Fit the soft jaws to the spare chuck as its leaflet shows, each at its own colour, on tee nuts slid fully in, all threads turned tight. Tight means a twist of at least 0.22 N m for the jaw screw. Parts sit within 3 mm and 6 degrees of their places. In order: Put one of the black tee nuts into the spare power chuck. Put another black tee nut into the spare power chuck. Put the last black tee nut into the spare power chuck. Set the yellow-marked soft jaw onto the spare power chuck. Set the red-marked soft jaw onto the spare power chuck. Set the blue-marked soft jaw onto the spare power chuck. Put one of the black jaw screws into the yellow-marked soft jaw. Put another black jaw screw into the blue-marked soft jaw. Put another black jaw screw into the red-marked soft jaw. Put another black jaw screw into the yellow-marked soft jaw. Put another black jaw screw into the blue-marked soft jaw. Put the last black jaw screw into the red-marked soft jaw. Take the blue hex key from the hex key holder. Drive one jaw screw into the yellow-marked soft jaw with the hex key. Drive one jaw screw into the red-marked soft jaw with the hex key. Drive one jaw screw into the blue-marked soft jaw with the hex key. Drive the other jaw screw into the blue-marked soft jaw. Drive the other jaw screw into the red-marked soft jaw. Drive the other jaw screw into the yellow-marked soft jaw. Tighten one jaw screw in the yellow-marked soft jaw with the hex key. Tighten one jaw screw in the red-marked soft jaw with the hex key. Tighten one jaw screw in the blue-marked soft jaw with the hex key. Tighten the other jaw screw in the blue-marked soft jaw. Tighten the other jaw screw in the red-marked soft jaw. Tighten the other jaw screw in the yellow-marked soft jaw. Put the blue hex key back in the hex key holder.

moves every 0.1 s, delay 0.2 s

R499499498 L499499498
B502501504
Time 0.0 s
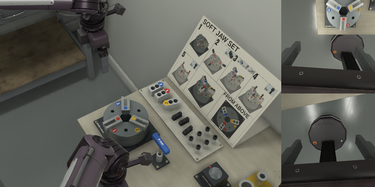C551 R489723341500600500545500411110e477609276 L472694441500600500545500411110e400619416

B508504514
R500500500 B516508528
B524512541
B531516553
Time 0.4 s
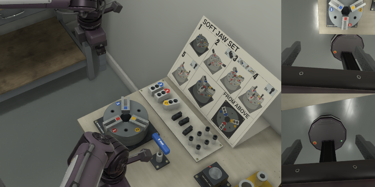C551 R489722345500600500548500412110e478609278 L469693444500600500548500412110e399619417

B536519561
B539521568
B540522571
B540522572
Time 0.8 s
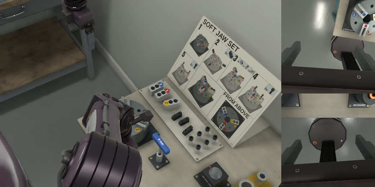C551 R491723374500600500562500422110e490609303 L455694468500600500562500421110e391620428

B539522570
B536520565
B532518558
B527514548
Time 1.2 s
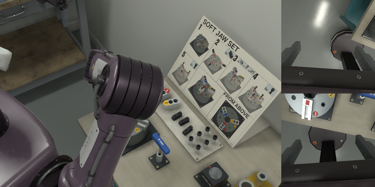C551 R484723409500600500578500437110e500609340 L429694493500600500578500437110e375619440

B521510535
B513506522
B505503509
hold
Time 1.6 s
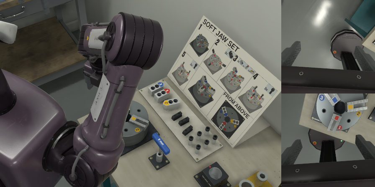C551 R477723430500600499586499448110e501609366 L410694506500600499585499448110e362619446

hold
hold
hold
hold
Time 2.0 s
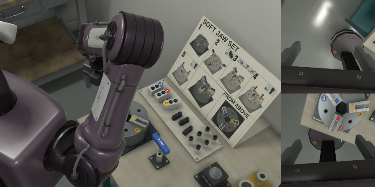C551 R476722430500600500586500449110e501609368 L409693505500600500586500448110e361619446

hold
hold
hold
hold
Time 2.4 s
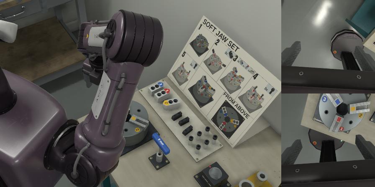C551 R476723431500600499586500449110e501609369 L409694507500600499586500449110e362619446

R509501498500512500460e518509504
R520503499500526500460e536518504
R531507499501540500460e541522502
R539511498501551500500e546529501
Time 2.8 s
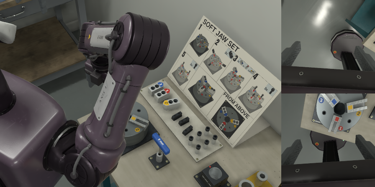C551 R479723430500600500578500438110e504610369 L409694506500600500586500449110e362619446

R542516496500555500500e548537501
R542521496500555500460e544541500
R541527497500556500460e538542499
R541531497500556500460e534545498
